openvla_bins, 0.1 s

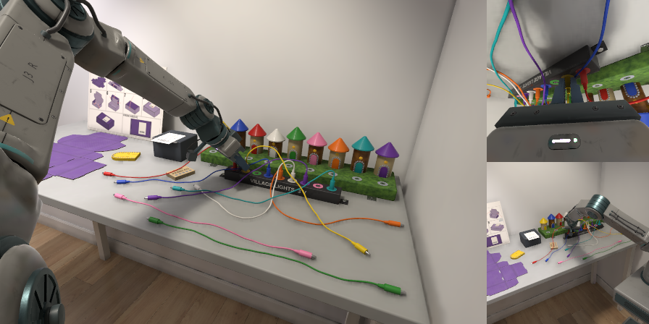R 0 10 823, 52 60 61, -52 -34 78, 10. Base. Camera 1228, 3 -92 -38

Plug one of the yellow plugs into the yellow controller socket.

128 128 128 128 128 128 51 128 128 128
